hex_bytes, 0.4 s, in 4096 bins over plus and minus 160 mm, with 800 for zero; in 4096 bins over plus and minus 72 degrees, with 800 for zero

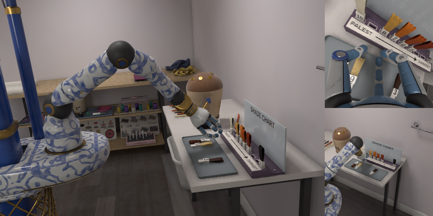R 198 503 1239, 68 73 9, 11 2 -99, 25, tips 0 -38 147, 10 6 147, -10 6 147. Camera 578, -2 29 96, 100 8 0

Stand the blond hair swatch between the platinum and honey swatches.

6FB79D7CD80558E81CD27800800800800800800800800800
